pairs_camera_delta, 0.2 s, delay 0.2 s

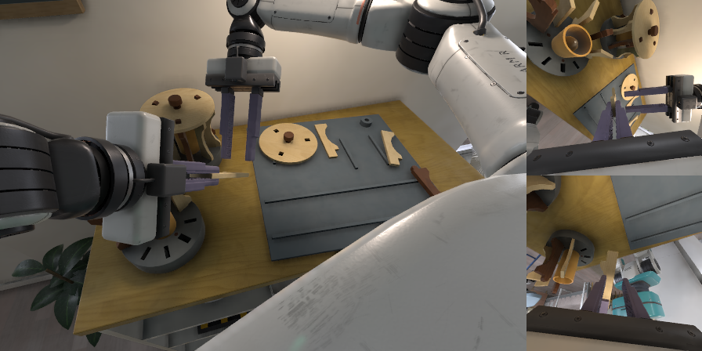R -47 -41 452, -8 99 10, 95 11 -28, 37. L -88 0 390, 31 -1 95, 6 -100 -3, 7. Base. Head -32 50. Camera 534, 0 -64 -77

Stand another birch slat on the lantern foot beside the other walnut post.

R: position x=+56 y=-24 z=+71 rotation rx=+10.6 ry=-5.2 rz=-1.7 | L: position x=-26 y=+12 z=-4 rotation rx=-9.9 ry=-2.8 rz=-10.7 grip=-7 | base forward=+0 left=+0 turn_left=+0.0
